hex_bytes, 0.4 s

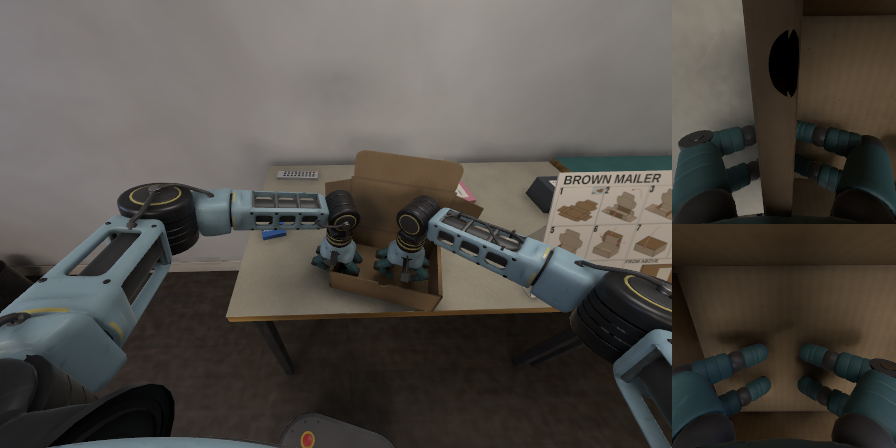R 167 558 348, 0 100 0, -97 0 26, 26, tips 19 -21 109, 19 21 109, -19 21 109, -19 -21 109. L 2 556 363, -4 100 2, 96 5 -26, 6, tips 19 11 108, 19 -11 108, -19 -11 108, -19 11 108. Base. Camera 554, 0 72 69, 100 0 0

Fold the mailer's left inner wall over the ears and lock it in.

800800800800800800BF48008008008008008008008008008008008007F680684F80F8057F5FFF8007E07ED80081E7F38008207E58007E97F2800800800
